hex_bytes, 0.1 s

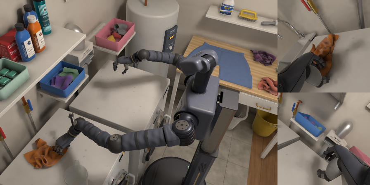R -68 1137 1328, -28 96 2, -93 -27 25, 42, tips 15 18 124, 21 75 125, 4 76 125, -13 76 122, -27 78 109. L -380 1357 842, -7 100 -5, 86 8 51, 32, tips 15 -24 124, 21 -70 125, 4 -71 125, -13 -68 122, -27 -70 110. Base. Camera 2224, 4 71 70, 100 -6 0

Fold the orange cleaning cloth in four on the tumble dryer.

8008008008008008008E08008008008008008008008008008008008008008008008047ED8018107FD800CDC7FC7EF7FE80080080080080D7FE800800800800800800800800800
